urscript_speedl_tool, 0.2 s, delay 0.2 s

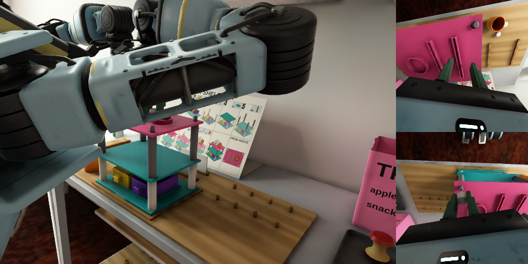R -96 144 609, -1 100 0, -91 -1 42, 21. L -201 138 775, 8 100 3, -48 1 88, 40. Base. Camera 417, 1 29 96, 100 -5 0

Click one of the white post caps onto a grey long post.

speedl(in_tool([0.000, 0.000, 0.000, 0.00, 0.00, 0.00]), a=5) # right
rq_move(227) # right
speedl(in_tool([0.186, 0.184, -0.026, 0.17, -0.26, 1.30]), a=5) # left
rq_move(163) # left
set_base([0.000, 0.000, 0.00])
